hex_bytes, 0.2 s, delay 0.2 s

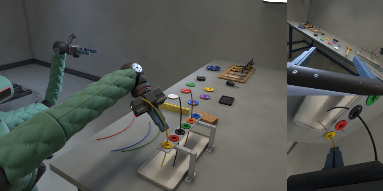R 72 387 623, 52 63 -58, 84 -27 47, 3. L -314 342 1408, 98 7 -18, -16 -15 -97, 110. Camera 1408, 1 41 91, 100 -2 0

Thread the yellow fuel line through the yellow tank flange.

8797EE8637AD8236A5FFF800800800800800800000
